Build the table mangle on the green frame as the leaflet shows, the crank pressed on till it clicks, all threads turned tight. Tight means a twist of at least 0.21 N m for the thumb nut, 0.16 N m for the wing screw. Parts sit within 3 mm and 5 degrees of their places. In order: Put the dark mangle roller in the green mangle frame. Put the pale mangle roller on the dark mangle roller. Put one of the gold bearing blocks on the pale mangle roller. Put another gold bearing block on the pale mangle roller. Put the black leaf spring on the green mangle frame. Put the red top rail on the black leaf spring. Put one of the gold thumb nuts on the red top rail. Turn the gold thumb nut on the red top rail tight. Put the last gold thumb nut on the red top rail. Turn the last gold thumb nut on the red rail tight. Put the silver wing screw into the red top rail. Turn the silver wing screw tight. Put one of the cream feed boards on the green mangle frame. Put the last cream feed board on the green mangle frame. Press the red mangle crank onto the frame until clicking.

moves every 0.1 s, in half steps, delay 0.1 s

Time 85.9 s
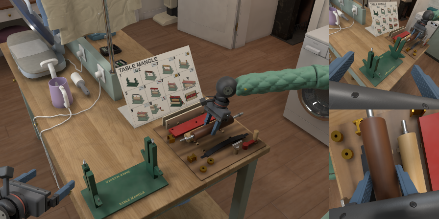C538 R541737510472594482445500584043e682669509 L420670390530537588595500468110e440686225

R487388489e476462504
R464402474e457458508
R442426460e437462512
R423446446e414470516
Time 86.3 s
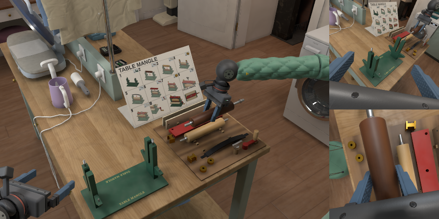C538 R537716508471594482446500584043e679661509 L420670389530537588595500468110e440685225

R415460442e408474515
R413468439e404476513
R415470440e401484510
R417468440e399482506
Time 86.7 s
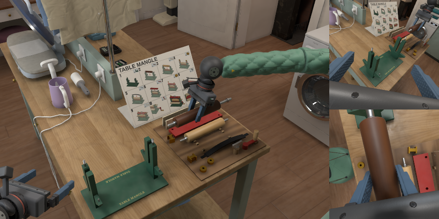C538 R519708496472594482446500584043e662654511 L420671390530537588595500468110e440686225

R414466437500500502500e395478502
R414466437e394478498
R413468439e394480494
R413468439e391480489
